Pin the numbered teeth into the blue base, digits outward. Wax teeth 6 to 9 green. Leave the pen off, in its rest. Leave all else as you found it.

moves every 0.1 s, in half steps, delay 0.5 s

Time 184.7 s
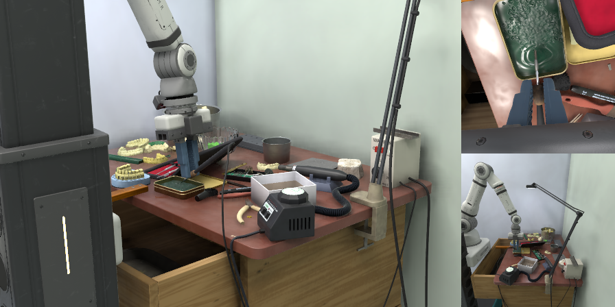C516 R479610585511599488576500565012e435473561

hold
hold
hold
hold
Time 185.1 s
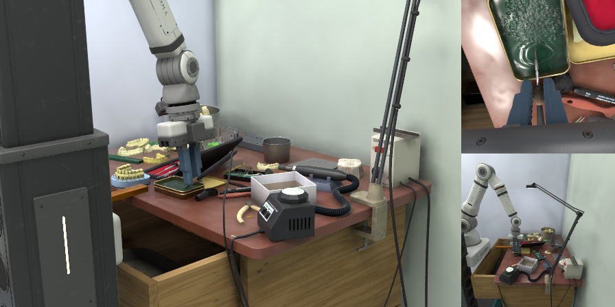C516 R480613583511599488576500565012e437475562

hold
hold
R500502500
hold
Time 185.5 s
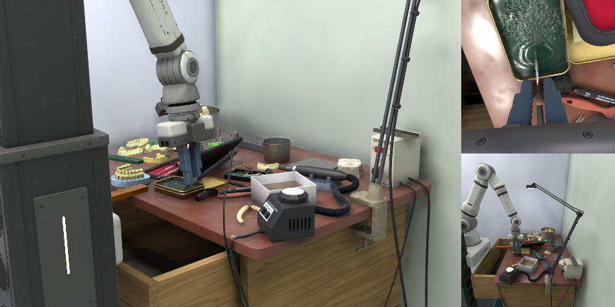C516 R480613583511599488576500565012e437475562

hold
hold
R500498500
R500486500
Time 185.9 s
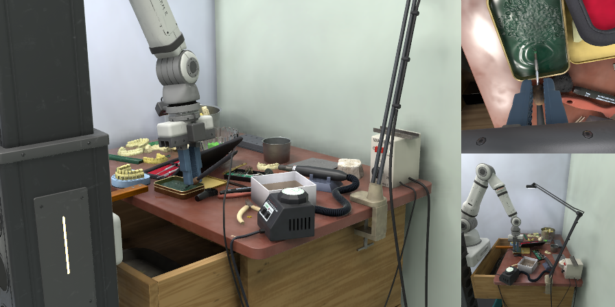C516 R480613583511599488576500565012e437475562

R498470500
R496442502
R488422508
R456436527498500500500
R421466545496500498500
